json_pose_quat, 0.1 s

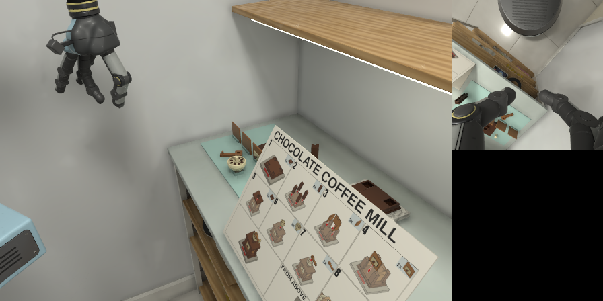R 475 1 1143, 0 0 -100, 0 100 0, 37, tips 0 -32 176, 30 125 157, 0 29 178, -30 125 157. Base. Camera -17 -640 1438, 71 47 -52, 51 -85 -8
{"arm": {"position": [0.475, 0.001, 1.143], "rotation": [0.000, 0.000, 1.000, 0.000], "gripper": 0.037, "thumb": [0.000, -0.032, 0.176], "index": [0.030, 0.125, 0.157], "middle": [0.000, 0.029, 0.178], "ring": [-0.030, 0.125, 0.157]}, "base": [0.000, 0.000, 0.000]}

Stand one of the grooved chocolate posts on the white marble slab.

{"arm": {"position": [0.475, 0.001, 1.141], "gripper": 0.038, "thumb": [0.000, -0.031, 0.176], "index": [0.030, 0.124, 0.157], "middle": [0.000, 0.029, 0.179], "ring": [-0.030, 0.124, 0.157]}}
